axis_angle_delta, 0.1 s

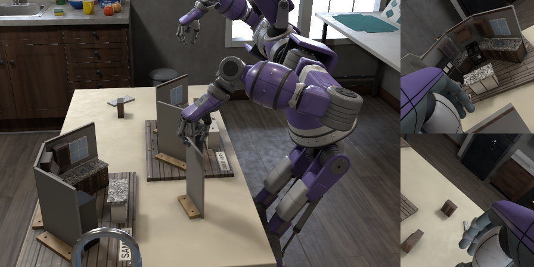R 343 -424 286, 0 0 -100, 98 17 0, 20, tips 15 29 125, 23 64 126, 6 64 126, -10 40 65. L 407 384 228, 0 0 -100, -97 -25 0, 30, tips 15 -24 124, 24 -69 125, 6 -69 125, -10 -40 66. Base. Camera 540 1555 831, -11 -89 -44, -99 12 1

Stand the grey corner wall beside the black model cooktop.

right thumb: 0.0 -0.1 0.0; ring: 0.0 0.0 0.0
left position: 0.0 -0.1 -1.0; gripper: 2.0; thumb: 0.0 -0.6 0.0; index: 0.0 0.5 0.0; middle: 0.0 0.5 0.0; ring: 0.0 0.0 0.0
base: 0.0 0.0 0.0
